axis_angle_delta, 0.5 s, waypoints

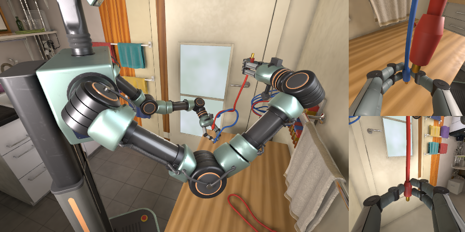R 600 -134 1363, 19 98 2, -98 19 0, 9, tips 0 -12 143, 12 14 146, -12 15 146. L 613 53 891, 11 -81 -58, -99 -11 -3, 9, tips 0 13 145, 12 -11 146, -12 -14 147. Base. Camera 137 -634 1523, 28 82 -51, 94 -33 -2

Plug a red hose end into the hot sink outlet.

right position: -1.9 -5.5 1.8; rotation: 0.96 -0.25 -0.15 5.0; gripper: 0.0; thumb: 0.0 3.0 -2.0; index: 0.0 -2.6 -1.3; middle: 0.0 -2.8 -1.4
left position: -1.2 1.5 -2.8; rotation: 0.88 0.23 -0.41 7.1; gripper: 0.0; thumb: 0.0 -2.7 -1.5; index: 0.0 2.1 -1.0; middle: 0.0 2.4 -1.1
base: 0.0 0.0 0.0
